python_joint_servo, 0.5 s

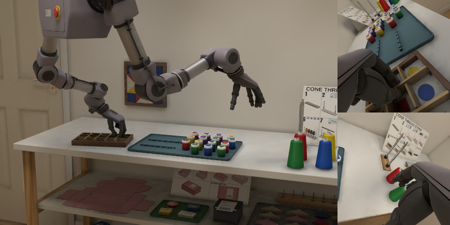R joints 18 -1 95 -1 -76 0, 576 -267 262, 0 0 -100, 100 0 0, 96, tips 15 -12 123, 26 105 124, 5 106 125, -16 106 122, -40 102 103. L joints -10 29 80 72 -49 -71, 361 382 30, 7 -6 -100, -72 69 -9, 0, tips 14 -42 124, 21 -55 125, 5 -55 125, -12 -43 56, -28 -41 51. Torso joints 738. Base. Camera -706 -1612 610, 56 81 -20, 82 -57 0
right.servo_j([0.315, -0.009, 1.662, -0.009, -1.332, -0.001])
right.gripper.move(0.096)
right.move_thumb(0.015, -0.012, 0.123)
right.move_index(0.026, 0.105, 0.124)
right.move_middle(0.005, 0.106, 0.125)
right.move_ring(-0.016, 0.106, 0.122)
right.move_little(-0.040, 0.102, 0.103)
left.servo_j([-0.169, 0.506, 1.390, 1.258, -0.854, -1.237])
left.gripper.move(0.000)
left.move_thumb(0.014, -0.042, 0.124)
left.move_index(0.021, -0.055, 0.125)
left.move_middle(0.005, -0.055, 0.125)
left.move_ring(-0.012, -0.043, 0.056)
left.move_little(-0.028, -0.041, 0.051)
torso.move(0.738)
base.move(0.000, 0.000, 0.000)

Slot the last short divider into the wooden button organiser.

left.servo_j([-0.160, 0.500, 1.372, 1.261, -0.853, -1.250])
left.move_thumb(0.022, -0.077, 0.105)
left.move_index(0.019, -0.034, 0.115)
left.move_middle(0.005, -0.037, 0.115)
left.move_ring(-0.012, -0.043, 0.055)
